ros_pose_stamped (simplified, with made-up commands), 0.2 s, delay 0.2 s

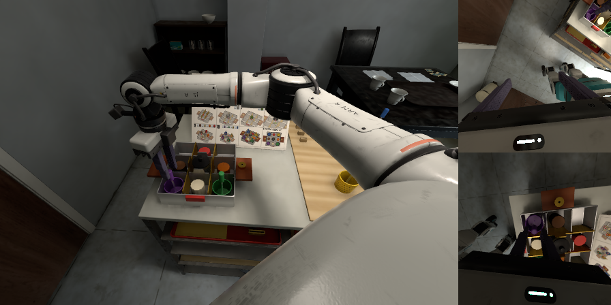R 539 -100 134, 0 0 -100, 61 -79 -1, 32. L 301 321 497, 0 0 -100, 0 -100 0, 128. Base. Head -34 45. Camera 137 -46 568, 59 -40 -70, -57 -82 0
right_pose: {position: {x: 0.5394, y: -0.1003, z: 0.1343}, orientation: {x: -0.946, y: -0.324, z: 0.001, w: 0.003}}
right_gripper: {position: 0.0321}
left_pose: {position: {x: 0.3014, y: 0.3212, z: 0.4966}, orientation: {x: 1.000, y: 0.001, z: 0.000, w: 0.000}}
left_gripper: {position: 0.1280}
base: {forward: 0.0000, left: 0.0000, turn_left: 0.000}
head: {pan: -0.602, tilt: 0.781}

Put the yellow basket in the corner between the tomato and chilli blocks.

right_pose: {position: {x: 0.5116, y: -0.1450, z: 0.1735}, orientation: {x: -0.950, y: -0.312, z: -0.001, w: 0.002}}
right_gripper: {position: 0.0441}
left_pose: {position: {x: 0.3013, y: 0.3211, z: 0.4967}, orientation: {x: 1.000, y: 0.001, z: 0.000, w: 0.000}}
base: {forward: -0.0001, left: 0.0000, turn_left: -0.001}
head: {pan: -0.600, tilt: 0.780}
